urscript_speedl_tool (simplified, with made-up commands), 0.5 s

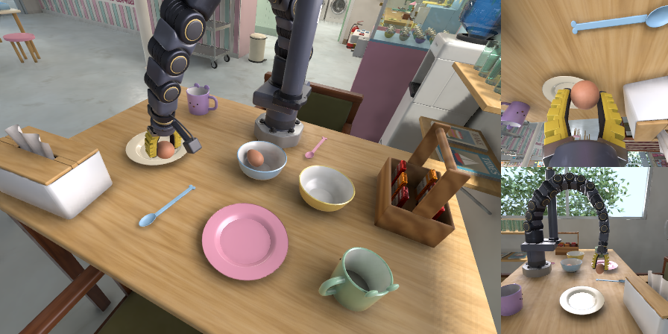R -175 341 448, -20 95 24, -74 1 -68, 38. Camera 450, 5 66 75, 100 -8 0

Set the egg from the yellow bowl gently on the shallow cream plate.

speedl(in_tool([-0.196, -0.024, 0.090, -0.51, 0.22, 0.08]), a=5)
rq_move(158)
